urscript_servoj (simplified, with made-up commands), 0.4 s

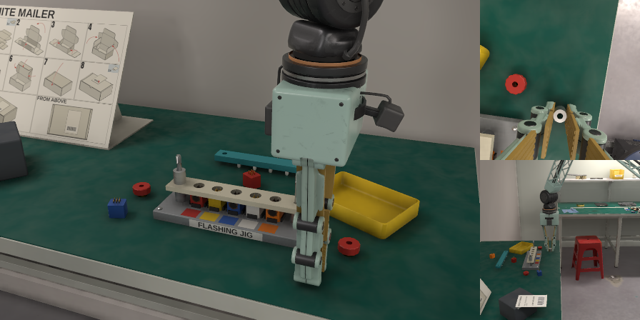R joints 42 52 98 0 30 -133, 633 -543 29, 0 0 -100, -100 0 0, 19. Torso joints 157. Camera 109 -652 416, 84 33 -42, 36 -93 -1
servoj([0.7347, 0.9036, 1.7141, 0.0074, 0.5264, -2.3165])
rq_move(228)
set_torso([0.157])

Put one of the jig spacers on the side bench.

rq_move(202)
